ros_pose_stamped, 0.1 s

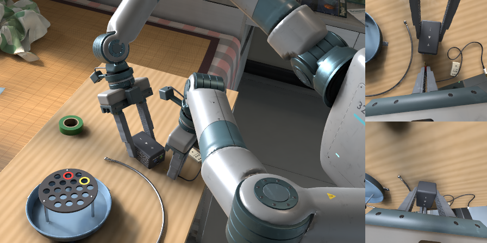R 436 -387 23, -16 48 -87, -95 -31 0, 55. L 399 -280 22, 8 -13 -99, -83 -55 0, 6. Camera 793 316 755, -43 -65 -63, -88 47 12
right_pose: {position: {x: 0.4365, y: -0.3871, z: 0.0231}, orientation: {x: -0.780, y: 0.569, z: 0.210, w: 0.152}}
right_gripper: {position: 0.0547}
left_pose: {position: {x: 0.3987, y: -0.2801, z: 0.0220}, orientation: {x: 0.878, y: -0.473, z: 0.067, w: 0.038}}
left_gripper: {position: 0.0057}

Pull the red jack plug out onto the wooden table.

right_pose: {position: {x: 0.4370, y: -0.3872, z: 0.0230}, orientation: {x: -0.780, y: 0.570, z: 0.210, w: 0.152}}
right_gripper: {position: 0.0448}
left_pose: {position: {x: 0.4005, y: -0.2771, z: 0.0159}, orientation: {x: 0.911, y: -0.406, z: 0.069, w: 0.032}}
left_gripper: {position: 0.0000}
